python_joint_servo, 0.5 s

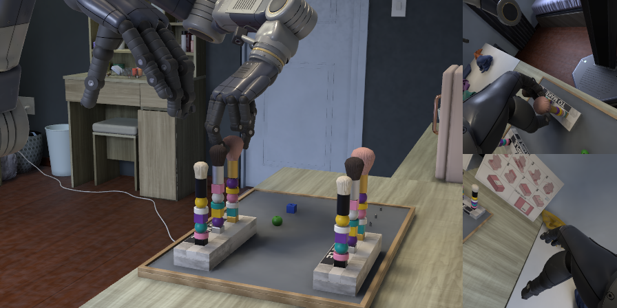R joints 0 28 12 119 2 -111 -12, 460 -245 1098, 0 0 -100, 100 0 0, 96, tips 15 -12 123, 21 106 124, 4 106 125, -13 107 122, -28 104 102. L joints 47 62 -87 83 98 -85 -84, 418 136 976, 0 0 -100, 47 88 0, 31, tips 15 -24 124, 24 -69 125, 6 -70 125, -10 -43 56, -22 -42 51. Torso joints 699. Base. Camera 822 -856 1198, -37 90 -22, 92 38 1
right.servo_j([-0.003, 0.491, 0.218, 2.084, 0.033, -1.931, -0.202])
right.gripper.move(0.096)
right.move_thumb(0.015, -0.012, 0.123)
right.move_index(0.021, 0.106, 0.124)
right.move_middle(0.004, 0.106, 0.125)
right.move_ring(-0.013, 0.107, 0.122)
right.move_little(-0.028, 0.104, 0.102)
left.servo_j([0.817, 1.082, -1.513, 1.448, 1.717, -1.485, -1.468])
left.gripper.move(0.031)
left.move_thumb(0.015, -0.024, 0.124)
left.move_index(0.024, -0.069, 0.125)
left.move_middle(0.006, -0.070, 0.125)
left.move_ring(-0.010, -0.043, 0.056)
left.move_little(-0.022, -0.042, 0.051)
torso.move(0.699)
base.move(0.000, 0.000, 0.000)

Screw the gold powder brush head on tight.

right.servo_j([-0.003, 0.491, 0.218, 2.080, 0.032, -1.929, -0.202])
left.servo_j([1.201, 0.898, -1.672, 1.901, 1.092, -1.089, -0.333])
left.gripper.move(0.040)
left.move_thumb(0.015, -0.019, 0.124)
left.move_index(0.024, -0.074, 0.125)
left.move_middle(0.006, -0.074, 0.125)
left.move_ring(-0.010, -0.040, 0.065)
left.move_little(-0.022, -0.041, 0.057)
